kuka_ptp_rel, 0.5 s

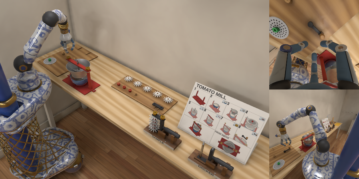R joints -133 -39 -117 106 -40 62 130, 499 -8 938, -1 -1 -100, -15 -99 1, 40, tips 0 -28 146, 25 14 146, -24 14 147. Torso joints 510. Base. Camera -927 -1212 1987, 71 32 -63, 40 -91 0

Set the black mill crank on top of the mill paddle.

PTP_REL {A1 -10.31, A2 -9.87, A3 -6.53, A4 -5.88, A5 -7.29, A6 -2.37, A7 16.64}
GRIP(40.0)
